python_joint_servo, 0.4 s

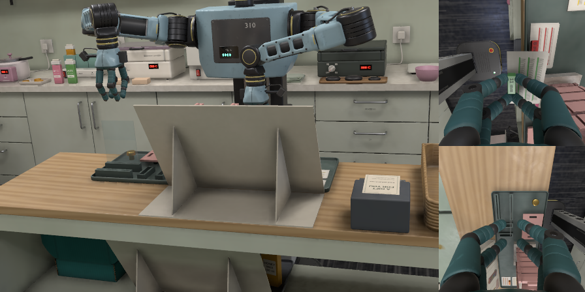R joints 111 55 -100 95 -78 96 39, 492 -276 234, 0 0 -100, -100 -1 0, 16, tips 19 -16 131, 19 16 131, -19 16 131, -19 -17 131. L joints 98 37 -109 137 -100 78 97, 300 89 84, 7 2 -100, 100 -6 7, 7, tips 19 11 130, 19 -12 131, -19 -5 130, -19 6 130. Torso joints 730. Base. Camera 1896 513 555, -90 -31 -30, -30 95 -7
right.servo_j([1.936, 0.967, -1.750, 1.658, -1.355, 1.674, 0.676])
right.gripper.move(0.016)
right.move_thumb(0.019, -0.016, 0.131)
right.move_index(0.019, 0.016, 0.131)
right.move_middle(-0.019, 0.016, 0.131)
right.move_ring(-0.019, -0.017, 0.131)
left.servo_j([1.704, 0.650, -1.894, 2.392, -1.746, 1.358, 1.697])
left.gripper.move(0.007)
left.move_thumb(0.019, 0.011, 0.130)
left.move_index(0.019, -0.012, 0.131)
left.move_middle(-0.019, -0.005, 0.130)
left.move_ring(-0.019, 0.006, 0.130)
torso.move(0.730)
base.move(0.000, 0.000, 0.000)

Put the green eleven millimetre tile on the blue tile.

right.servo_j([1.937, 0.969, -1.749, 1.663, -1.355, 1.673, 0.679])
right.move_thumb(0.019, -0.017, 0.131)
right.move_middle(-0.019, 0.017, 0.131)
right.move_ring(-0.019, -0.017, 0.130)
left.servo_j([1.671, 0.292, -1.799, 2.187, -1.681, 1.391, 1.815])
left.gripper.move(0.000)
left.move_thumb(0.019, -0.008, 0.121)
left.move_index(0.019, 0.016, 0.114)
left.move_middle(-0.019, 0.023, 0.112)
left.move_ring(-0.019, -0.021, 0.112)
